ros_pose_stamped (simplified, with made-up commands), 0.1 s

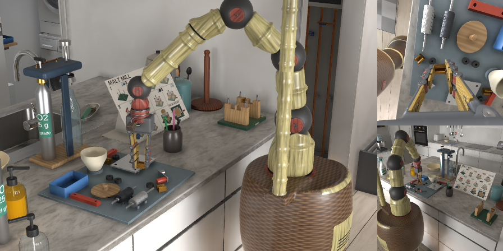R 472 302 112, 0 1 -100, 93 37 0, 28. Base. Camera -794 1714 990, 56 -75 -36, -80 -60 0
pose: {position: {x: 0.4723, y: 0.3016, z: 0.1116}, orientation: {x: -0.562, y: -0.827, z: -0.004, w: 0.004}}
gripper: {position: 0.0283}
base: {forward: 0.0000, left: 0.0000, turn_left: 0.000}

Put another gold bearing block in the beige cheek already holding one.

pose: {position: {x: 0.4770, y: 0.2339, z: 0.1200}, orientation: {x: -0.522, y: -0.853, z: 0.002, w: 0.001}}
gripper: {position: 0.0204}
